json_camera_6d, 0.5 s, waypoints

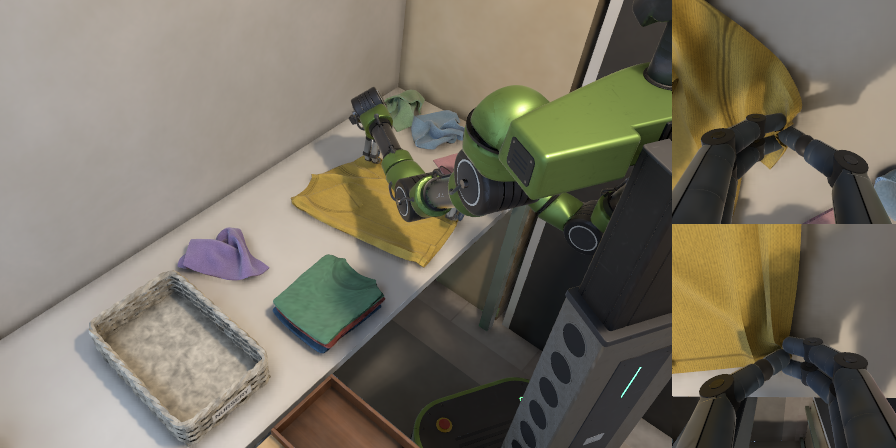R 323 -21 1711, 2 67 74, 56 -62 54, 0, tips 0 -3 140, 12 7 145, -12 4 143. L 115 -196 1856, -1 71 71, 46 -62 63, 0, tips 0 4 141, 12 -6 144, -12 -6 144. Base. Camera 2050, 1 -70 -72
{"right": {"position": [0.323, -0.021, 1.711], "rotation": [-0.826, -0.406, 0.391, 0.563, -0.623, 0.543], "gripper": 0.000, "thumb": [0.000, -0.003, 0.140], "index": [0.012, 0.007, 0.145], "middle": [-0.012, 0.004, 0.143]}, "left": {"position": [0.115, -0.196, 1.856], "rotation": [-0.887, -0.336, 0.317, 0.462, -0.623, 0.631], "gripper": 0.000, "thumb": [0.000, 0.004, 0.141], "index": [0.012, -0.006, 0.144], "middle": [-0.012, -0.006, 0.144]}, "base": [0.000, 0.000, 0.000]}

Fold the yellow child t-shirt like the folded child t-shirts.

{"right": {"position": [0.318, -0.027, 1.697], "rotation": [-0.822, -0.414, 0.391, 0.566, -0.668, 0.483], "gripper": 0.000, "thumb": [0.000, 0.016, 0.128], "index": [0.012, -0.012, 0.134], "middle": [-0.012, -0.012, 0.135]}, "left": {"position": [0.098, -0.210, 1.814], "rotation": [-0.864, -0.362, 0.350, 0.504, -0.642, 0.578], "gripper": 0.000, "thumb": [0.000, -0.016, 0.129], "index": [0.012, 0.012, 0.134], "middle": [-0.012, 0.012, 0.134]}, "base": [0.000, 0.000, 0.000]}
